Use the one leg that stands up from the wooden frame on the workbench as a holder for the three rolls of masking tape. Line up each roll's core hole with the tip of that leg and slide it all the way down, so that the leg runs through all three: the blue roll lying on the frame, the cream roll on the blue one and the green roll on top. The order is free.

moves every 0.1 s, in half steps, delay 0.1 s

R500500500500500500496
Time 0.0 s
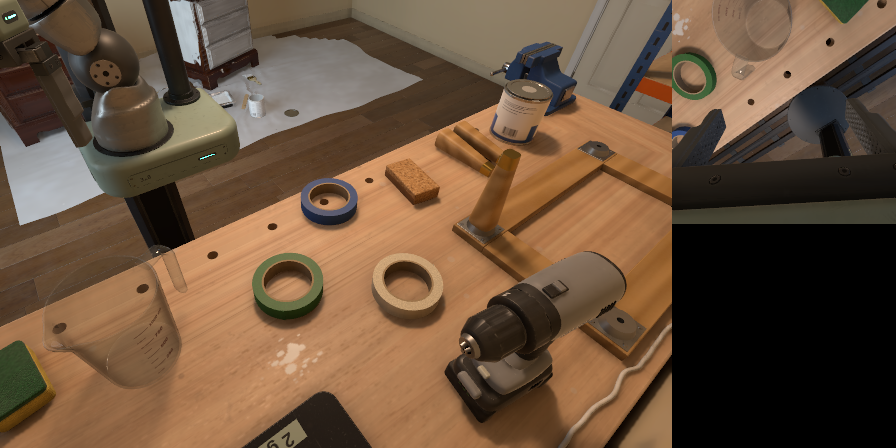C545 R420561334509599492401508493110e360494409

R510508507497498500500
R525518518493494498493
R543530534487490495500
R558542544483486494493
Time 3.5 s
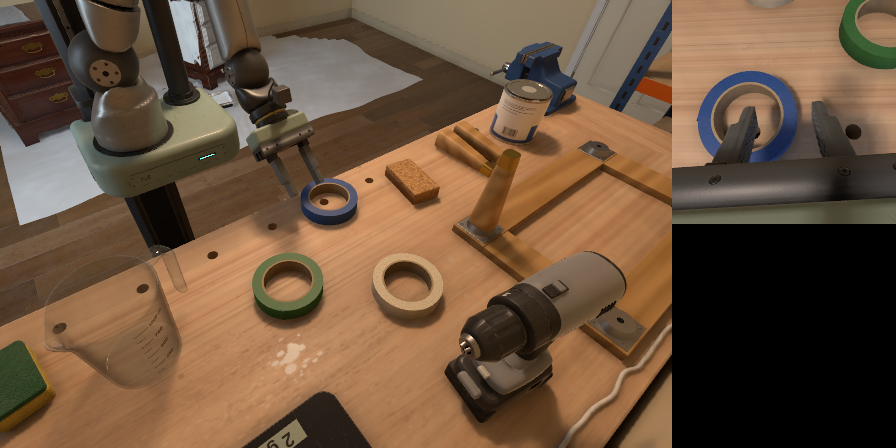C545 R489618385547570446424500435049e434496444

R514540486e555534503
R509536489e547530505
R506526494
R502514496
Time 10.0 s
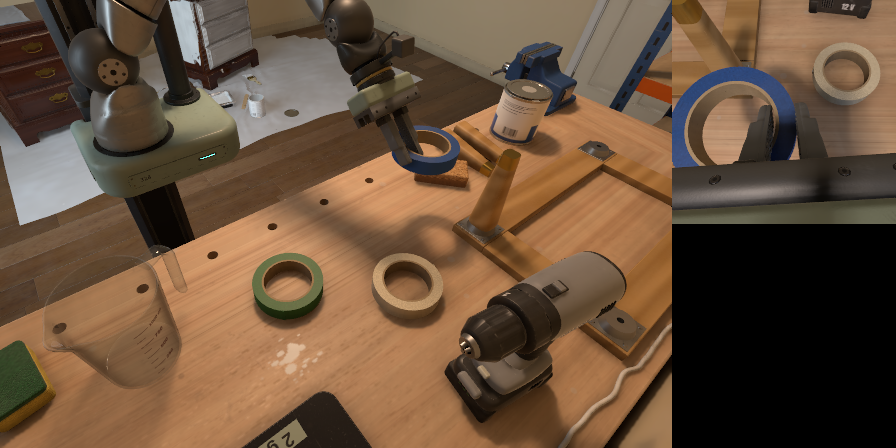C545 R536590377548571448427500432019e449511464

R569432459500492500500
R577450457499490499500
R583472454499492499500
R579492458501492499500
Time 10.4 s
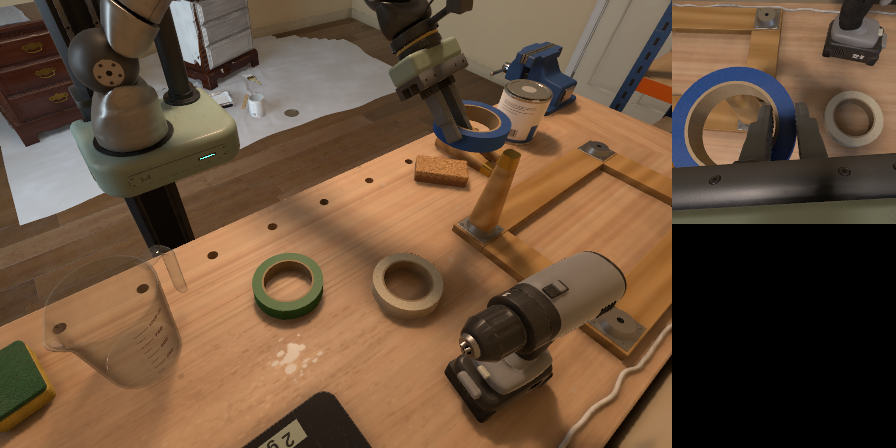C545 R549577369550571450430499429019e455513457

R562506466501492499500e538526447
R539510477e522516462
R517506492
hold
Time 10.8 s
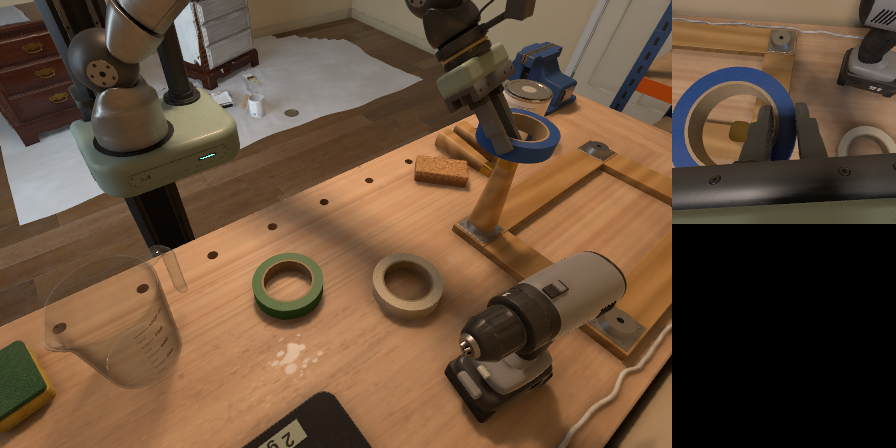C545 R563577361552571453434500425019e464520447

R500500500
R500500500
R500504500
R500518500
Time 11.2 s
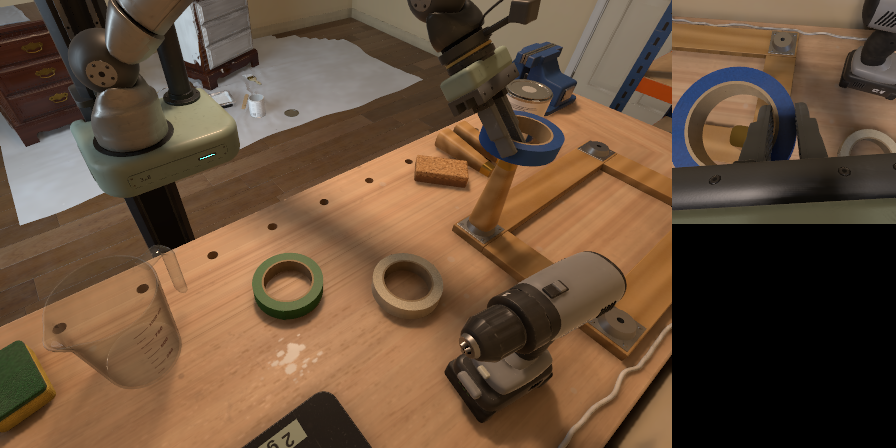C545 R564577361553571453434500425019e464521446

R499540499
R499564499
R497582500
R499590499
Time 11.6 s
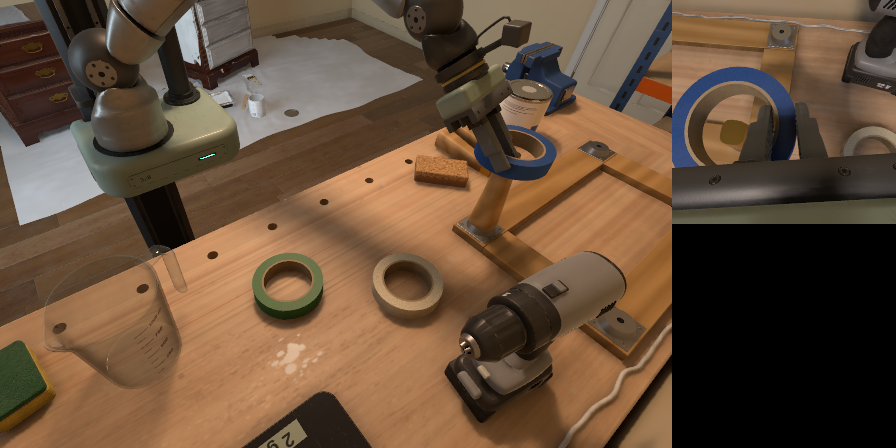C545 R563588361553571453434500425019e467524446

R499592499
R500594500
R500590500e522530485
R500576500e520530492
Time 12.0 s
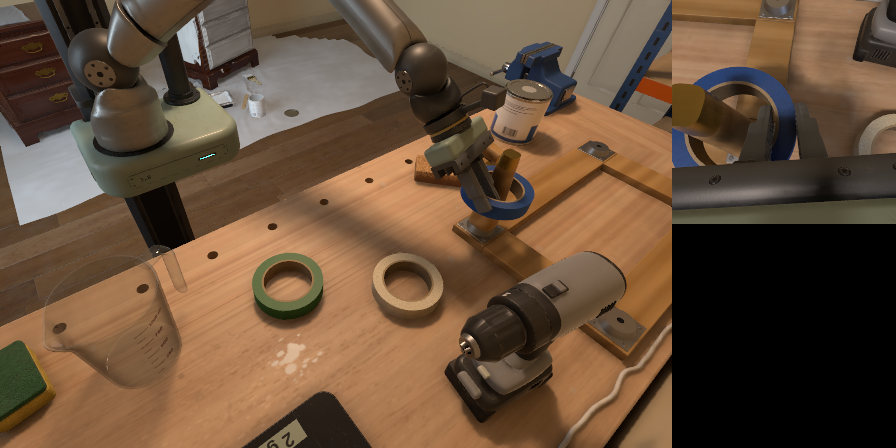C545 R563606361553571453434500425019e471529444

R499560501e517530498
R499544501e514524500
R500534500e510520502
R500518500e507514502
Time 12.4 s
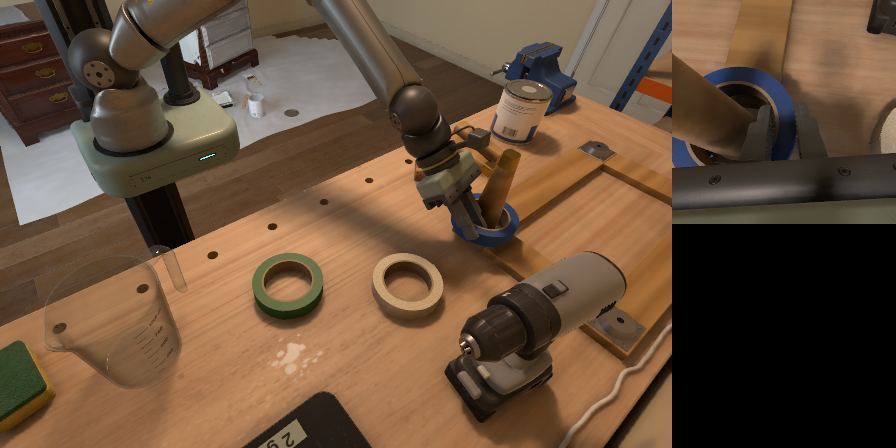C545 R563621361553571453434500425019e475535443

R500508500500500500510e504508504
R500502500500500500507e503506506
Re500502503
R500500500
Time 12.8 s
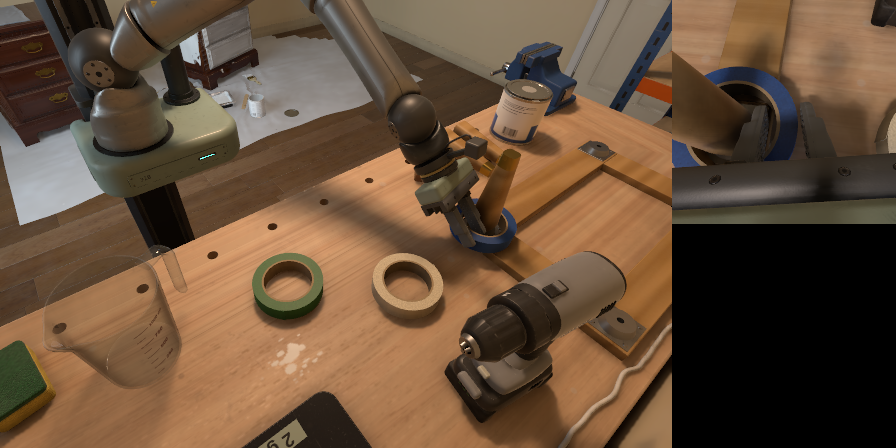C545 R563623361553571453434500425026e476538444

hold
hold
hold
R494480506e495496518
R487462512e488488534
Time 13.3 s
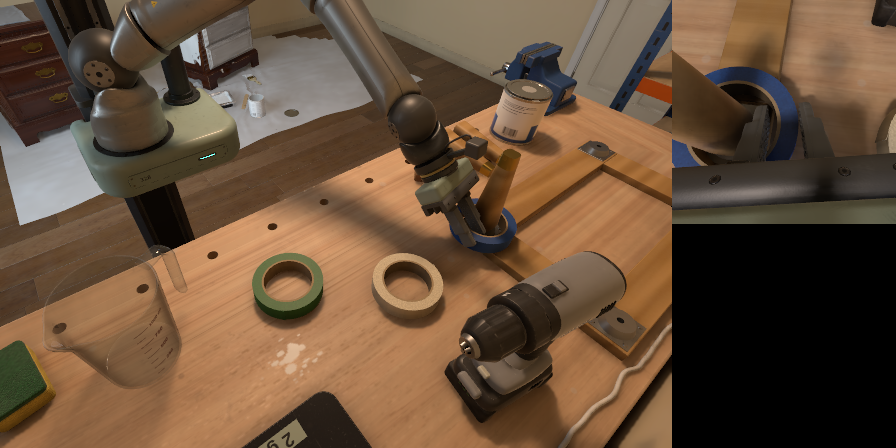C545 R563622361553571453434500425026e475537445

R472454529500498500500e475466538
R459456544500496500511e461446537
R460470571500488500500e454444541
R472488593500480500521e458462551
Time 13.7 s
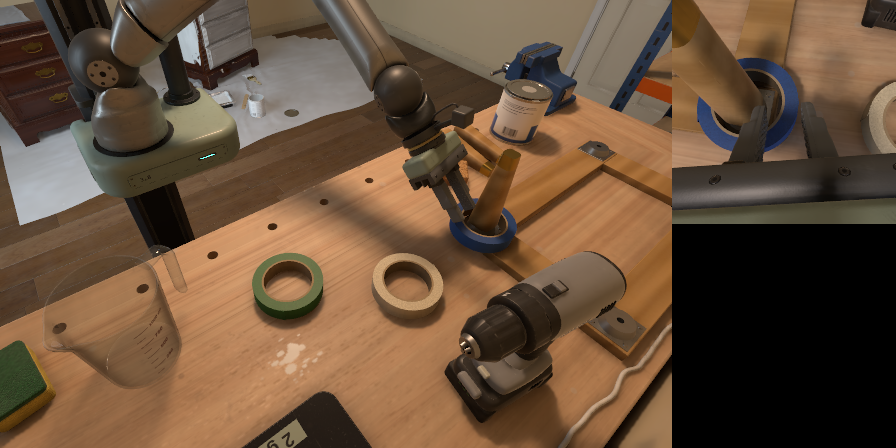C545 R556613369554571455436500423038e470530451

R489502602500472500500e470488564
R502506603500466500514e477500560
R508508603499464501500
R509508602500464500513
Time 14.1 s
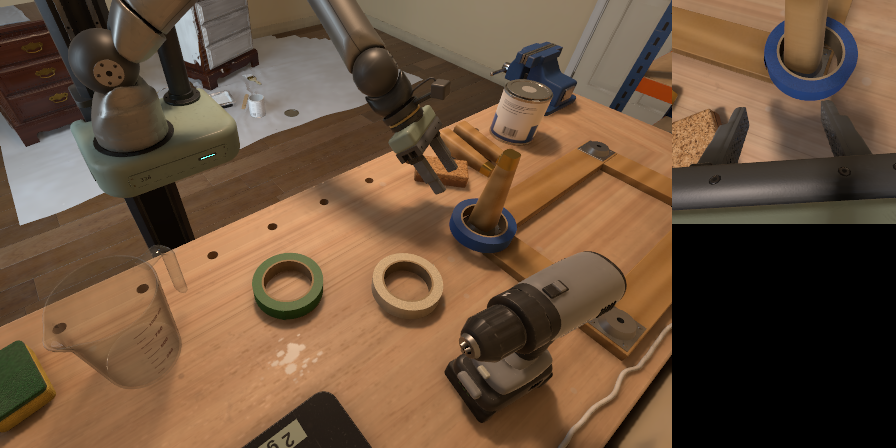C545 R555613392563571468455500411065e463525464

R509508599500466500500
R508506589500468500505
R506504567500476500500
R503504541500486500500
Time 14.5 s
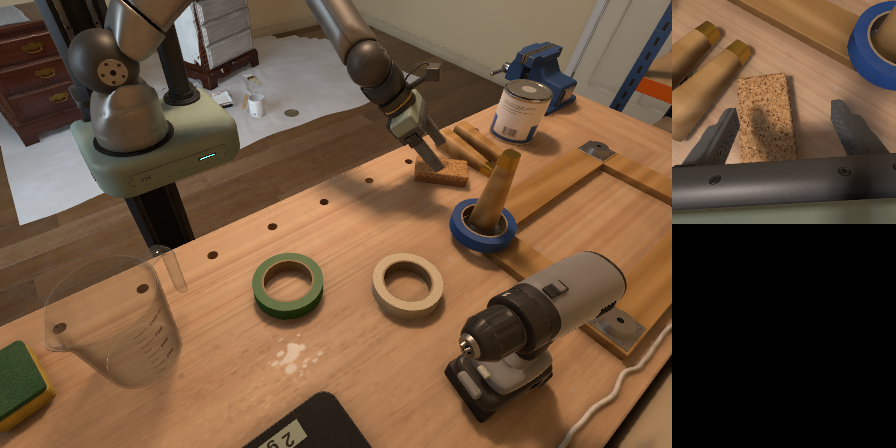C545 R556615412569570484478500402083e459526473

R501504521501492501500
hold
hold
hold
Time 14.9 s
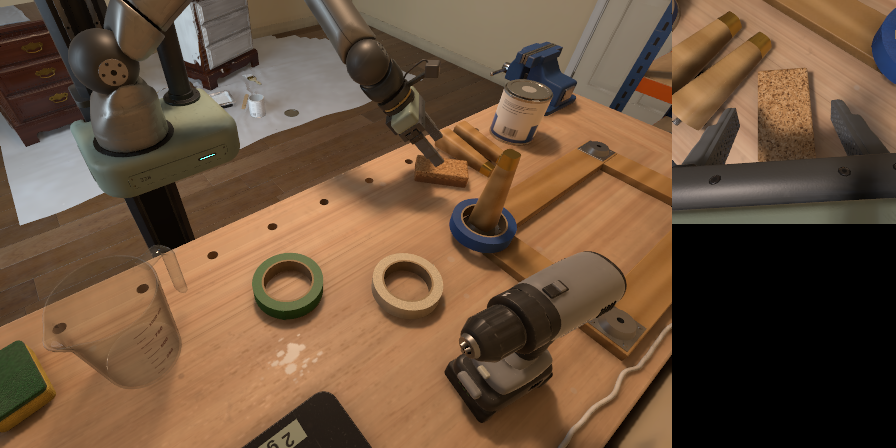C545 R556615416569571488483500401083e458526474

R511514500e511510495
R524530499e523526495
R526544498e528538501
R521546499e528542503
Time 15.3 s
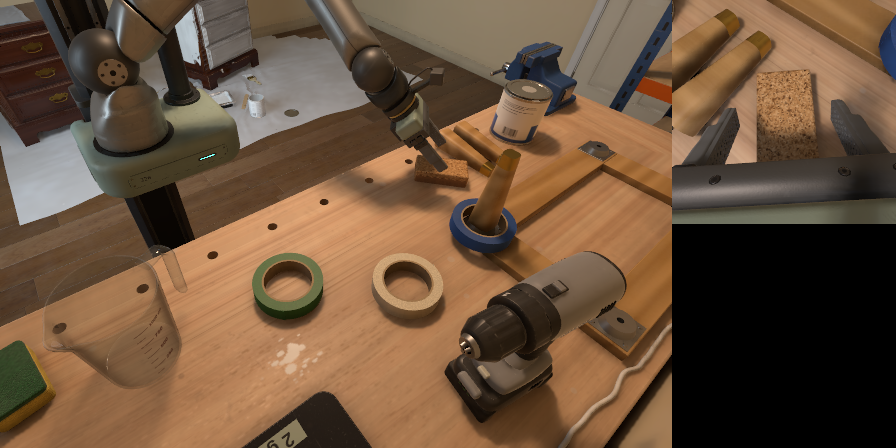C545 R560620416569571488483500401083e460529473

R516540499e523536503
R510532499e516528502
R503516500
hold
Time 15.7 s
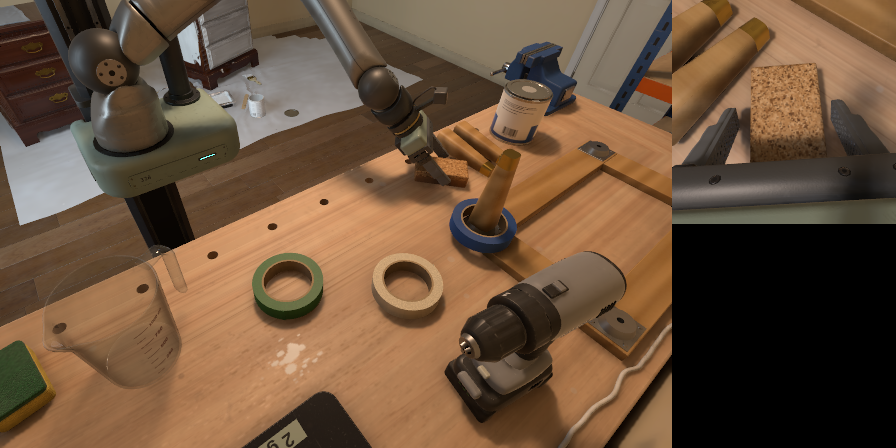C545 R563628416569571488483500401083e466537474

R500500500
hold
R500500500500500500460
R500500500500500500460
R500500500500500500460
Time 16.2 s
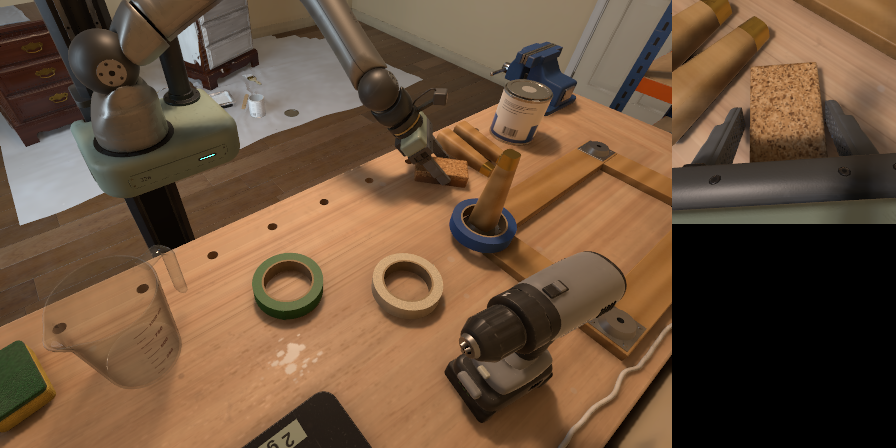C545 R563628416569571488483500401061e466537474

R500500500500500500490
R500498500500502500490
R496486496500510500490
R489476491500518500500
R480480488500526500500
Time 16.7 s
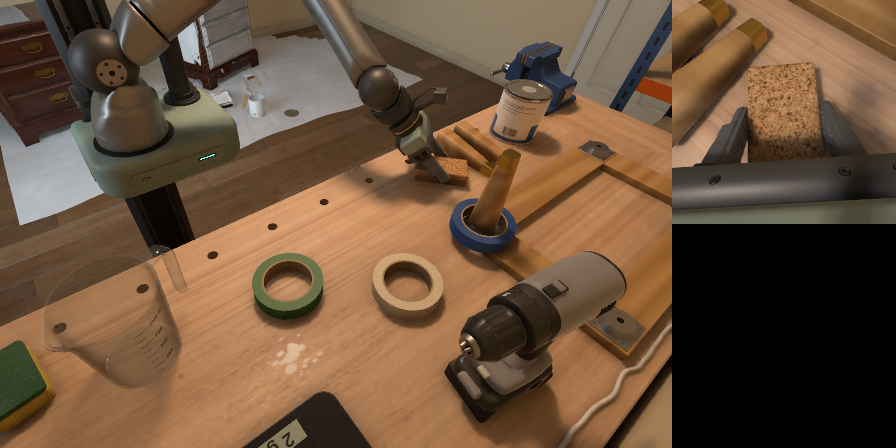C545 R562626415569571484478500403061e464534474

R479490487500532500500
R478496485500534500500
R476500484499534501500
R479502484500534500500
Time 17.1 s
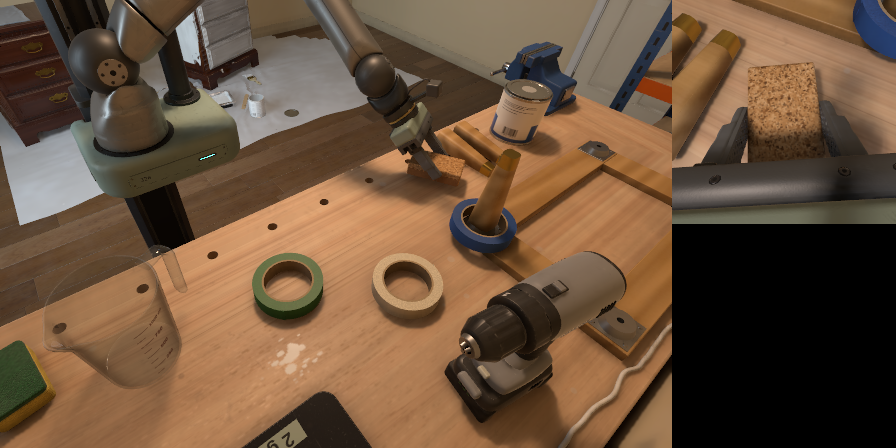C545 R558624412564571471458500409061e461531475

R481498485499534499500e497446425
R478496485499534499500e497462442
R473498487500534500500e498486477
R475502488501534501500e501502499
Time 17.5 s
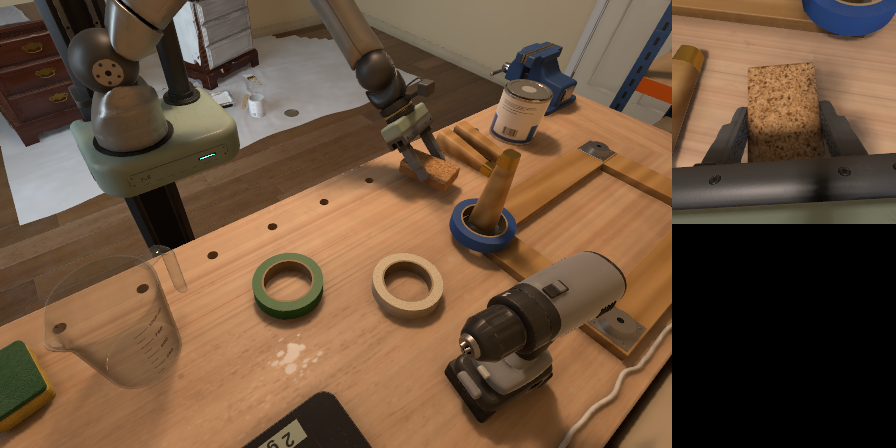C545 R553624409555570454436500423061e460521463

R476502487501536501500e503506506
R475506488500536500500e507510507
R475510488499532501500e508514509
R480516491499524501500e510520513
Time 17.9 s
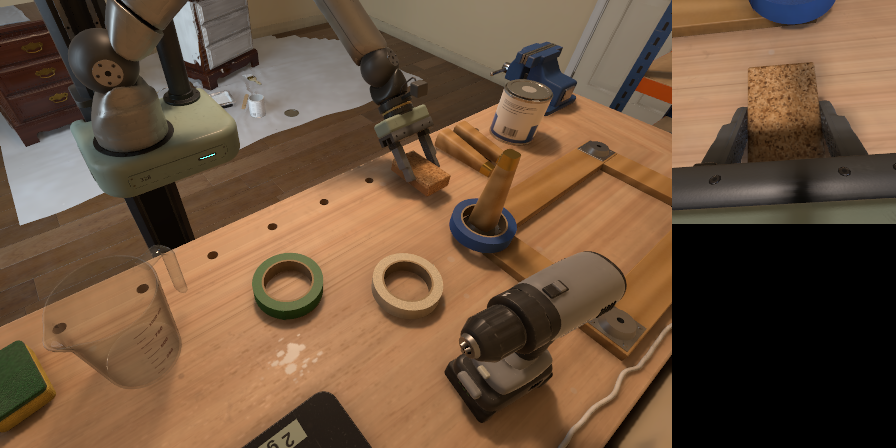C545 R548624406540571442418500443061e461522463

R487520493500516500500e510522516
R493514496500508500500e507516513
R499504499500502500517e503508509
hold
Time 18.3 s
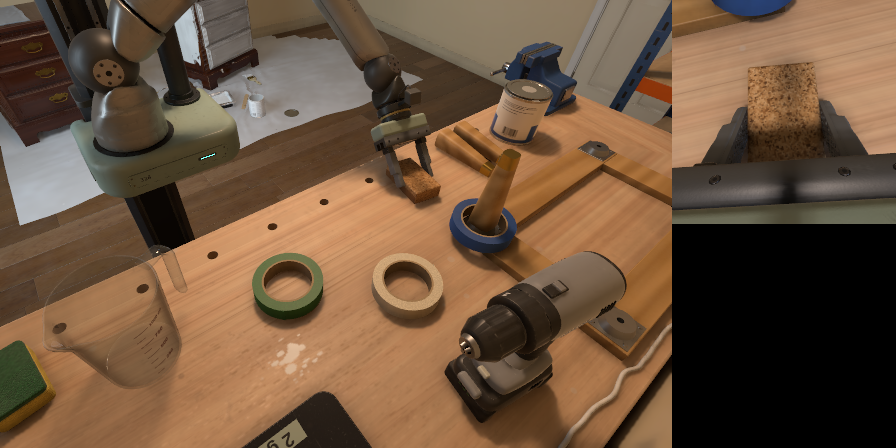C545 R544628405532571437411500455061e462526466

hold
hold
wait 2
R499478501e490490504
R496456501500502500497e479478507
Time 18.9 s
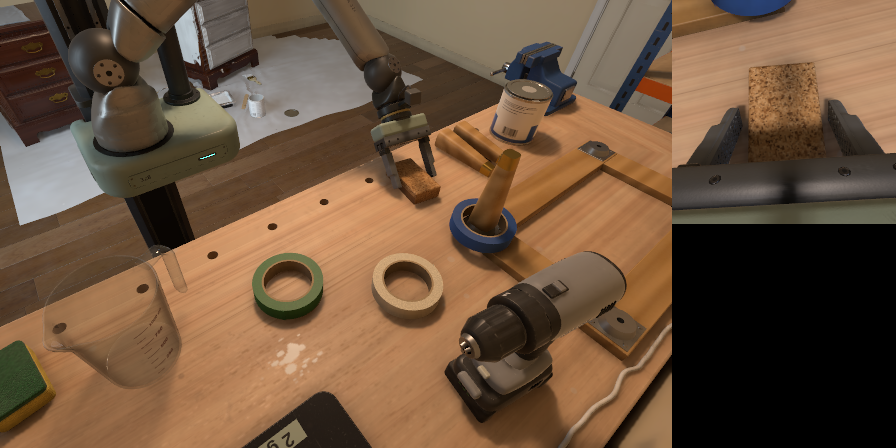C545 R544628405532571437411500455078e462526467

R488440487e473470504
R481438463500504500496e473470501
R472456433499506499500e486482497
R465482409497508500495e503492483
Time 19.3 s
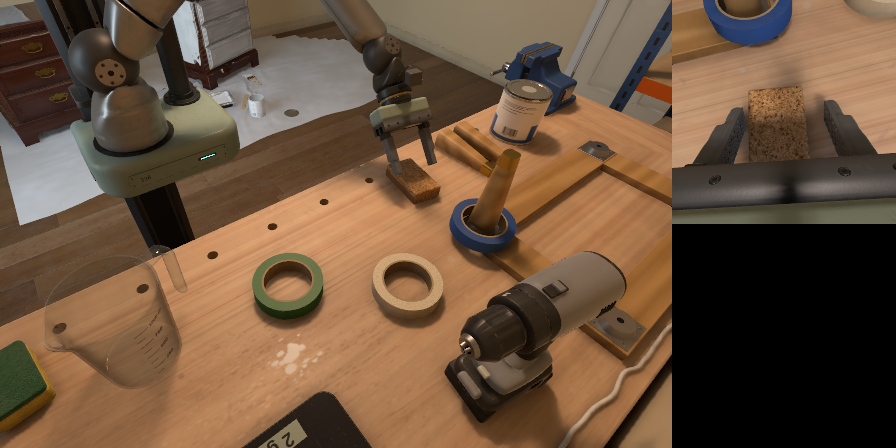C545 R542616401531571437410500456071e457521467

R463496397497510500500
R461498396499510499495
R461500399499508499500
R461502399499508499495
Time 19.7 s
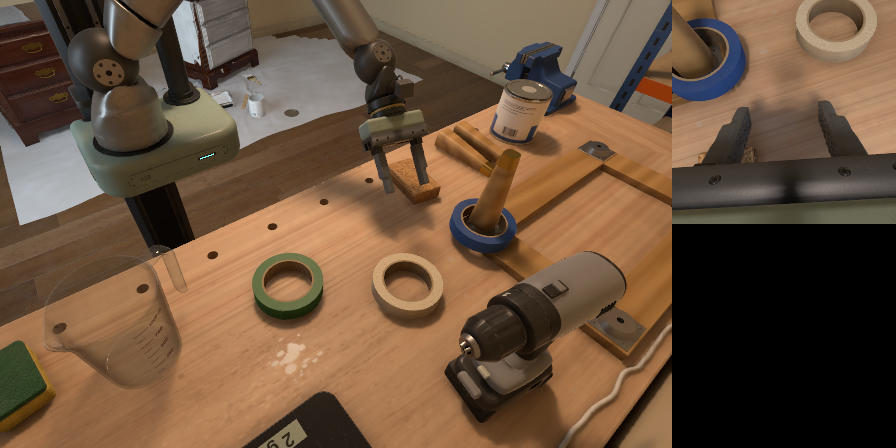C545 R534614380527570434407500462061e459519462

R461506399497508500500
R461508399499510501496
R463512403500510500500
R468514412499508499500
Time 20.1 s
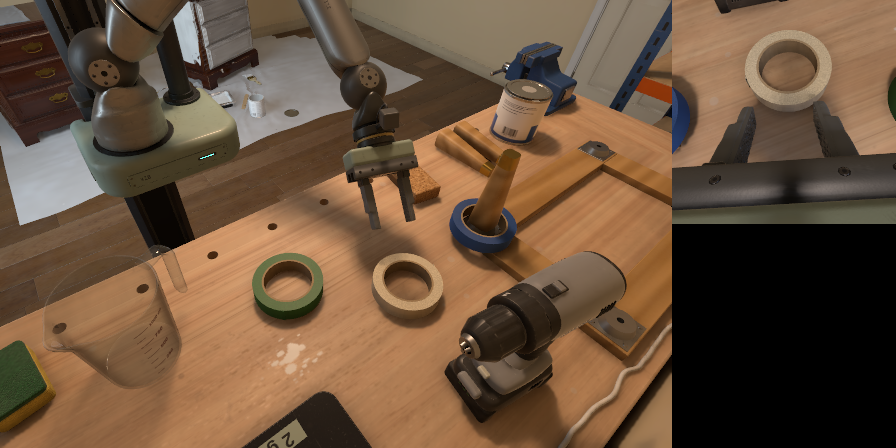C545 R525615357522569431405500469052e463520451

R477512436
R485508459500502500500
R492504480500502500500
R497502494500502500497
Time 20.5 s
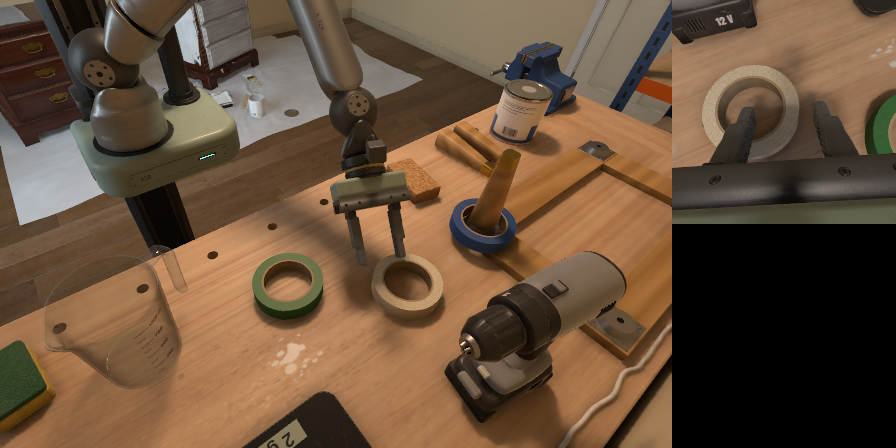C545 R520617342520569430404500473052e466522442

R500500500500500500497
hold
hold
hold
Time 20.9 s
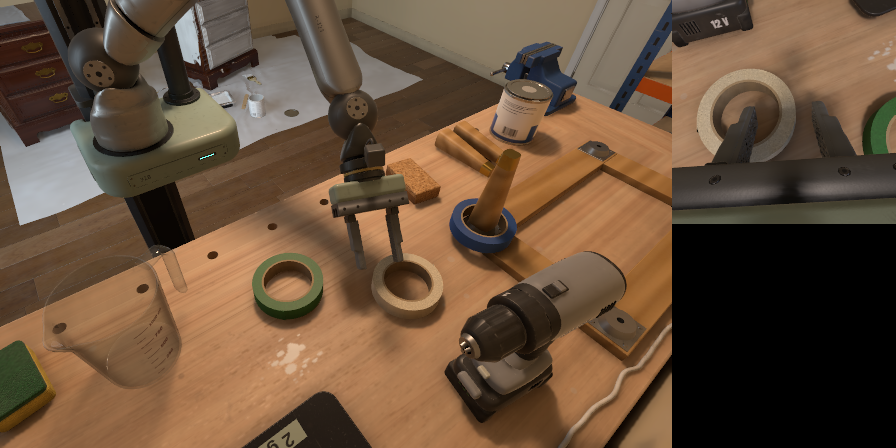C545 R519617341520569430404500473049e466522441

R504510490
R508524479
R506536475
R506540478
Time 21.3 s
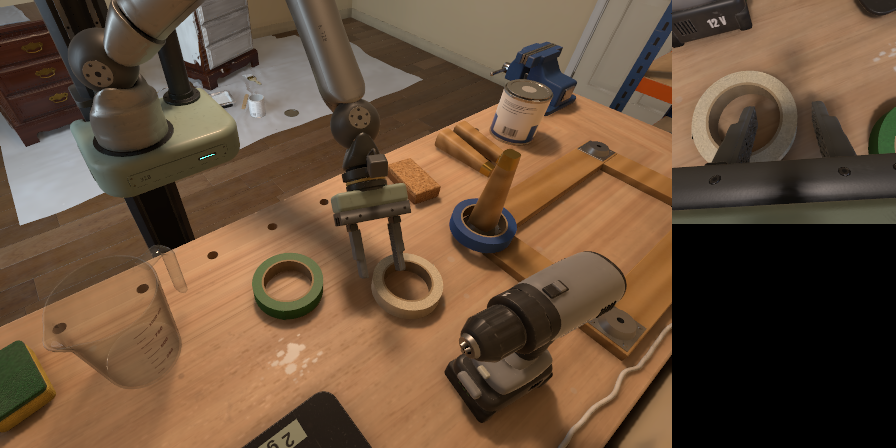C545 R520621338519569430404500473049e468524440

R506536486
R503528492
R502514496499500499500
hold
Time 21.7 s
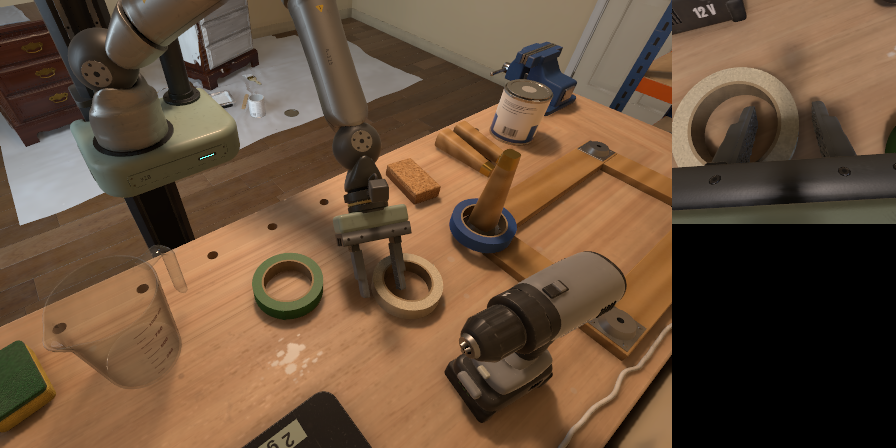C545 R521628335520568430404500473049e473532437

hold
hold
R500500500500500500460
R500500500500500500460
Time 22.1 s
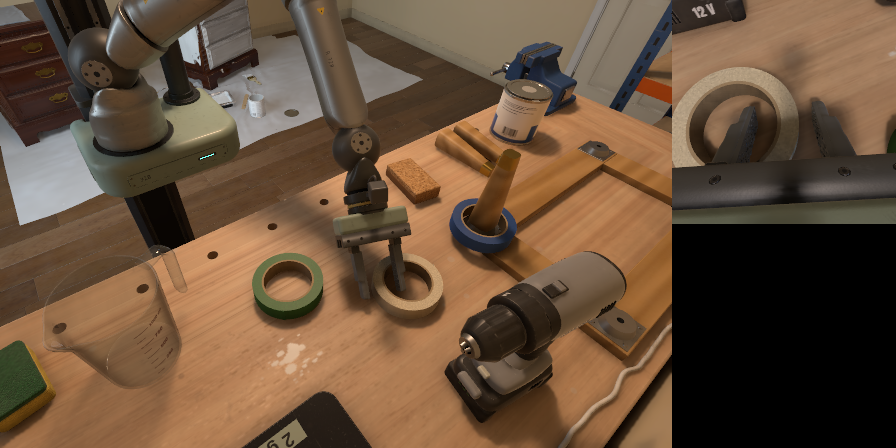C545 R521628335520568430404500473045e473532438

R500500500500500500471
hold
R500496500
R500478500
R501454501
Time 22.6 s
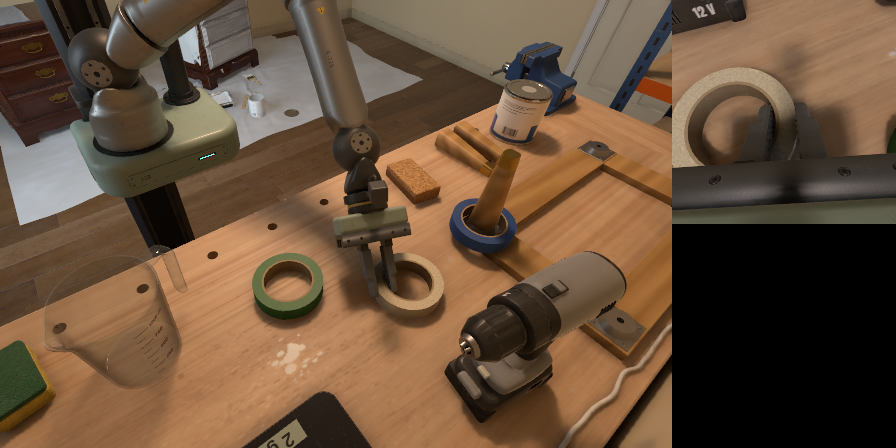C545 R521628335520568430404500473020e473532438

R513428507500494500500
R527410516500490500500
R533402521500486500500
R539404524500482500500
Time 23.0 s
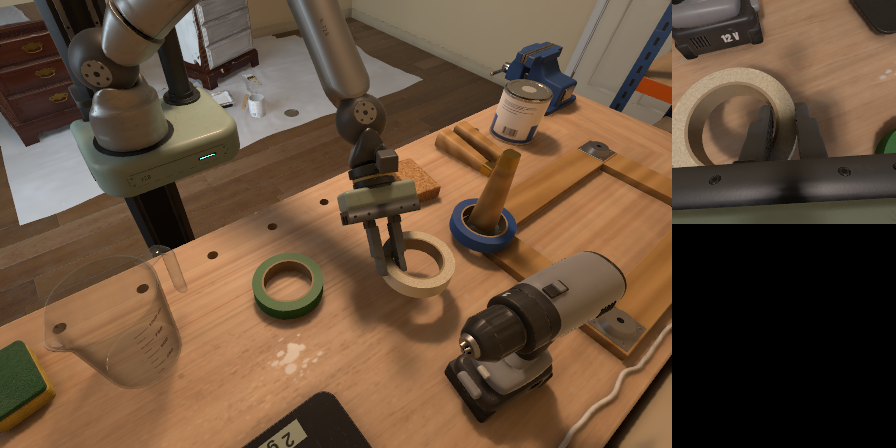C545 R524613337522568430405500469020e466521436

R543404522500482500500e452454493
R547404527500482500500e462466503
R554410534500478500500e469472505
R560418537500476500500e477478502
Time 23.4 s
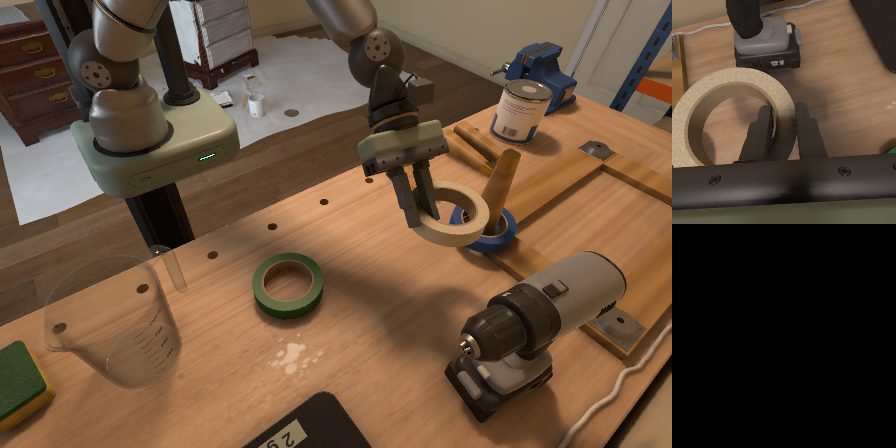C545 R535590344533568435411499455020e453508434

R571434543501472499500e489490500
R581450550500468497500e500500497
R585472551499468499500e510510493
R581492550500470500500e520518492
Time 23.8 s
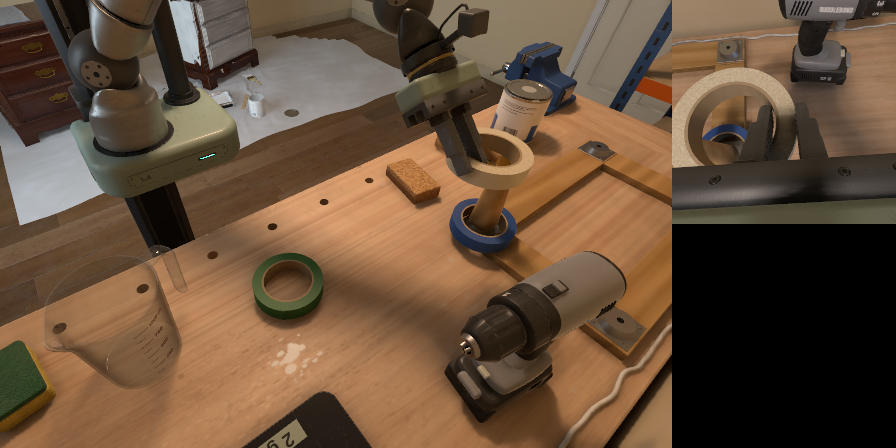C545 R549577352545568442421500439020e452507434

R564506538500476500500
R540510525500484500500
R517506512
R504502504
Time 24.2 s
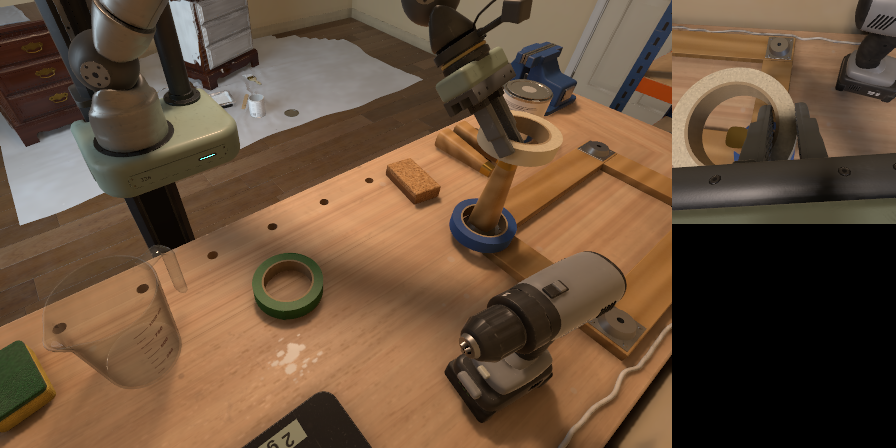C545 R563577361554569451434500425020e456511432

hold
hold
hold
hold
R499522499
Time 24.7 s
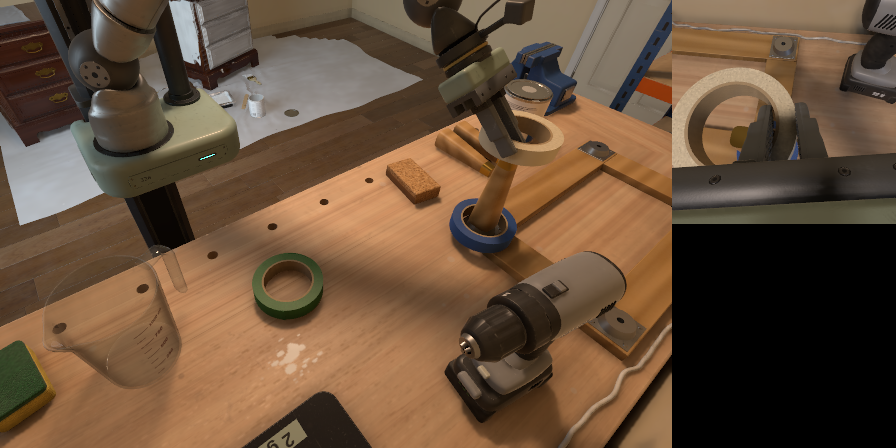C545 R564577361554569452434500425020e456511432

R499548499
R500574497
R500588500
R500598500
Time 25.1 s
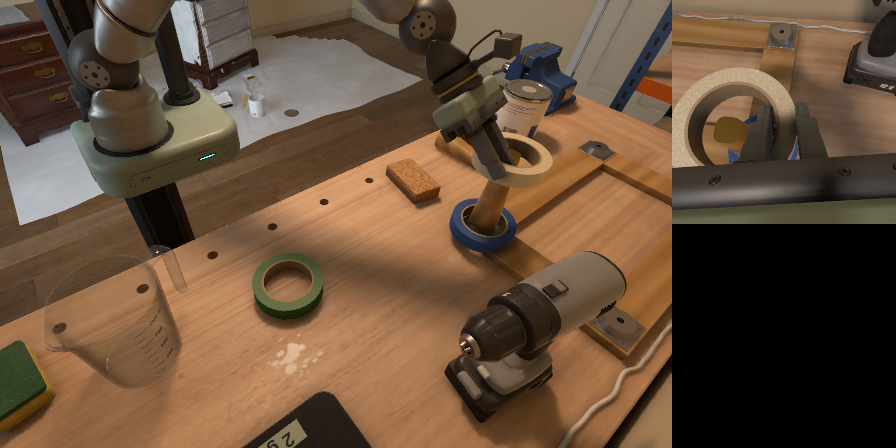C545 R563590361554569451434499425020e459514432

R500598500
R499586501
R499570501
R499554501
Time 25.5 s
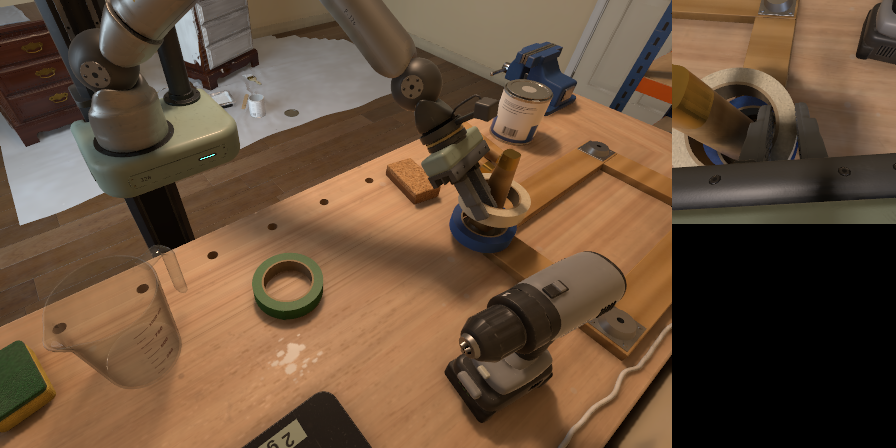C545 R563610361554568451434500425020e467522433

R500538500
R500520500
R500508500500500500510
R500502500500500500507
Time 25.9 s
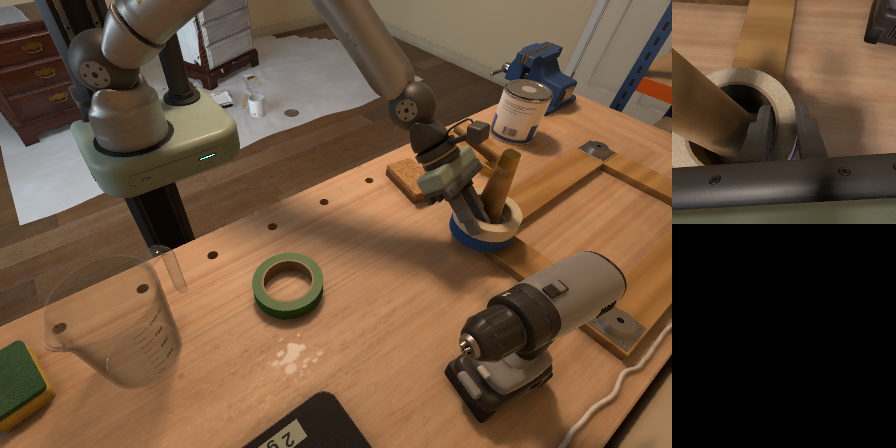C545 R564617361555568451434500425022e470527433

hold
hold
hold
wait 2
R496480504
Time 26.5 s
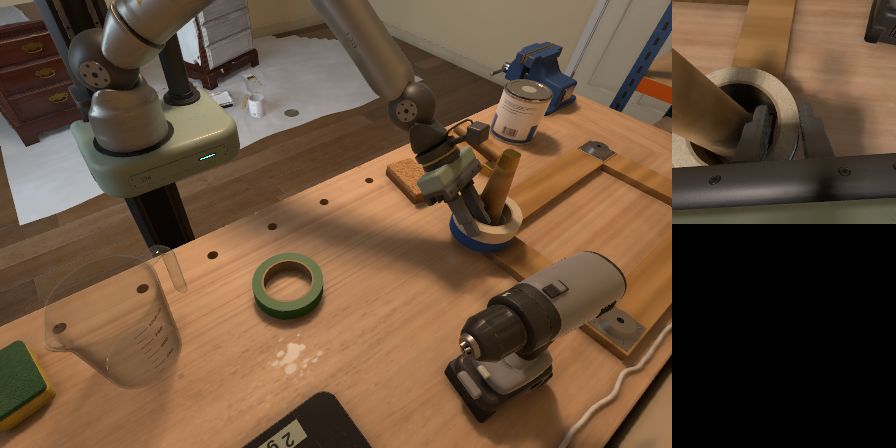C545 R563617361554568451434500425027e470527433

R487460507
R465454501500502500500
R442462486500504500503
R420478477501508501500
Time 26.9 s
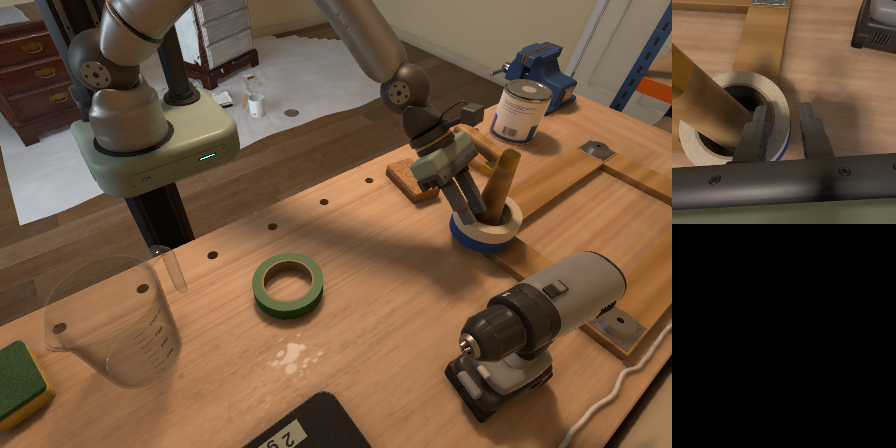C545 R558609361554568451433500426027e466521435

R404496472501514501503
R399508475501520501500
R399512478501522501503
R397512476500522500500
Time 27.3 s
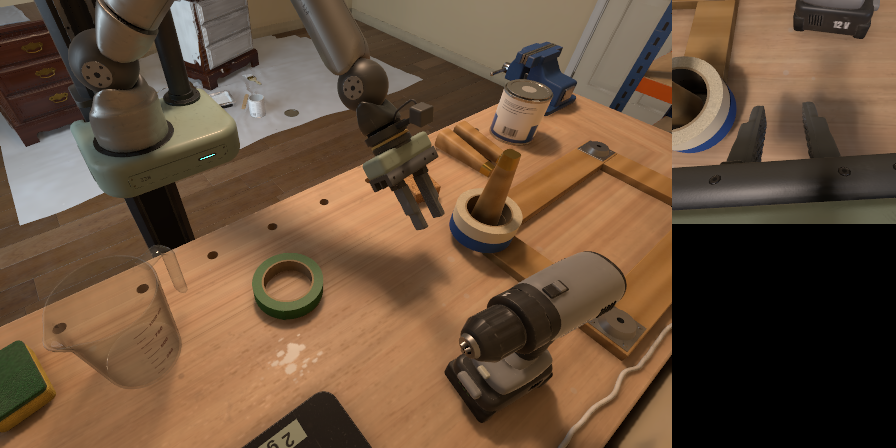C545 R537609356548569446425500434036e458513437

R394514476500522500504
R396514478501522501500
R396514478500522503503
R396514478500522503500
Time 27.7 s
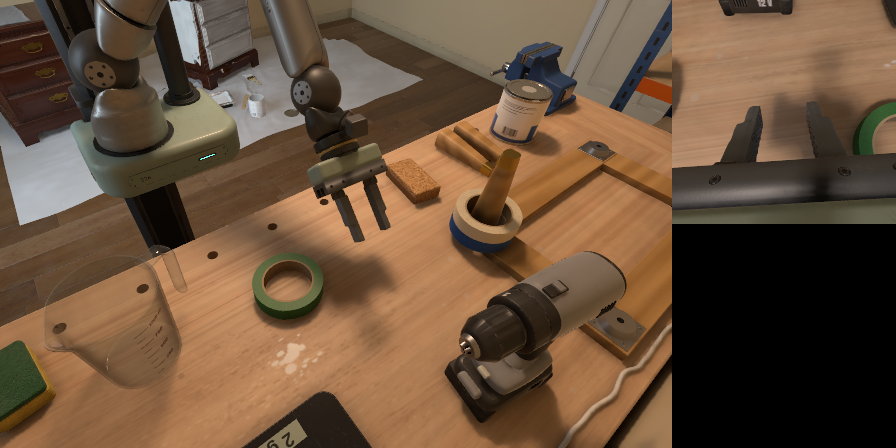C545 R511612350536570438414500449043e454509442

R396514478501522501503
R396512478501522501500
R397512479501522501503
R403512479501522501500
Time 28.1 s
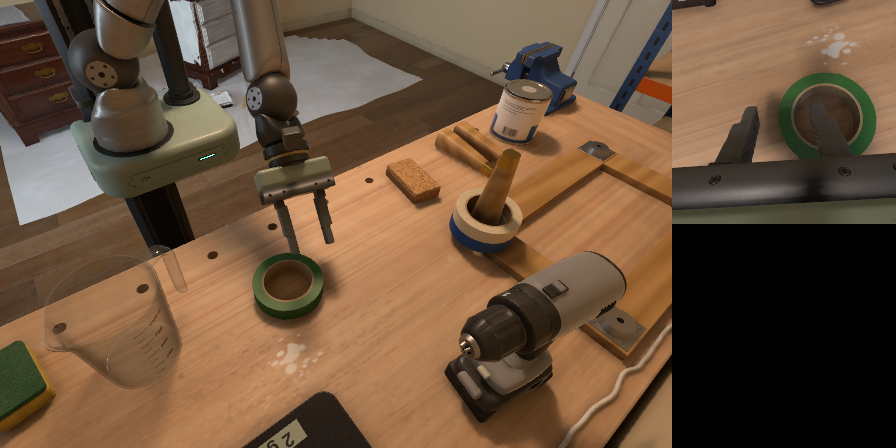C545 R488615346525570434407500464049e451507442

R411512480501520501500
R434510486500514500500
R456506492500510500500
R479502495
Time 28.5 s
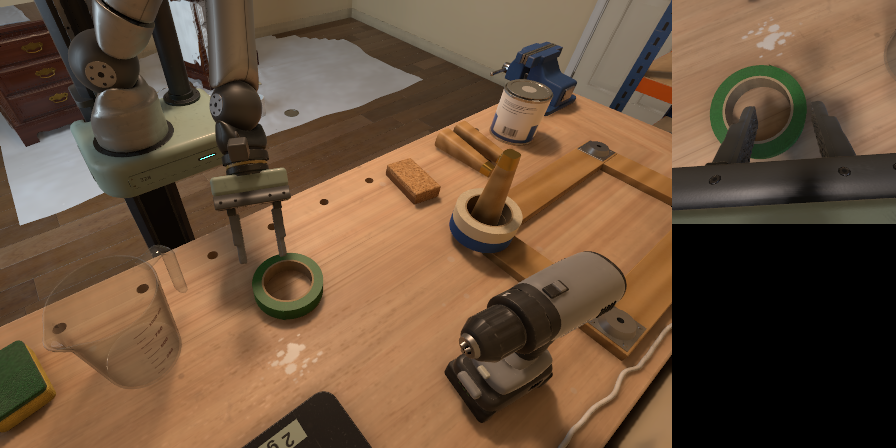C545 R473617342518571432403500474049e451507441

hold
R500500500
hold
R501502499
R503512489
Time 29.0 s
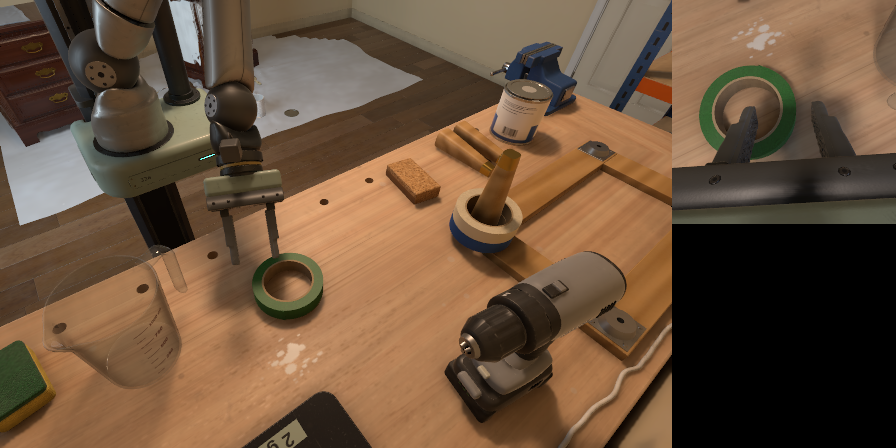C545 R472617342517571432403500476049e451507440

R506524480
R508536476e526520461
R506540478e528524460
R503536483e525524471
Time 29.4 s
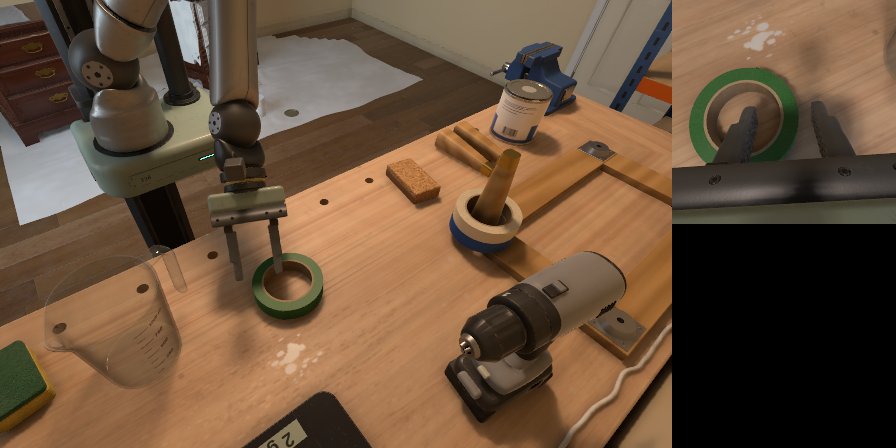C545 R473624337517571431403500476049e457511433

R503526492e517518481
R502514496
hold
hold
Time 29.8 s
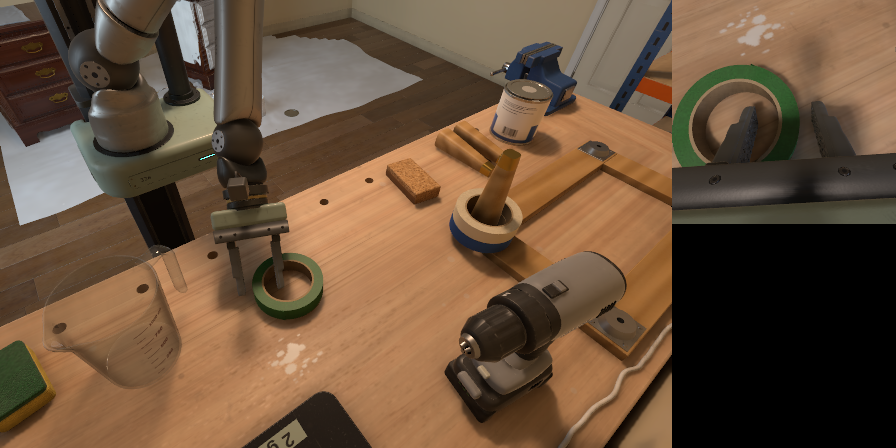C545 R473628336517571431403500476049e459514430

hold
R500500500500500500460
R500500500500500500460
R500500500500500500460
hold
